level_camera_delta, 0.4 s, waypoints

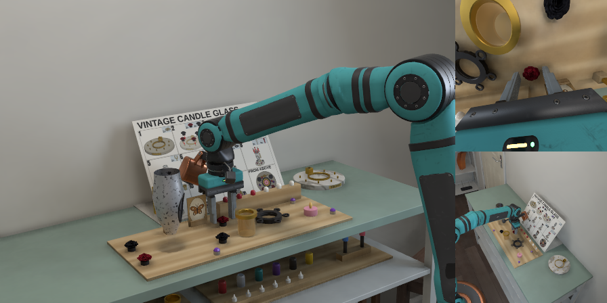R -37 590 1492, 0 100 0, -86 0 -52, 46. Camera 1424, -1 27 96, 100 4 0

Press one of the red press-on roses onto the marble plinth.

R500505500
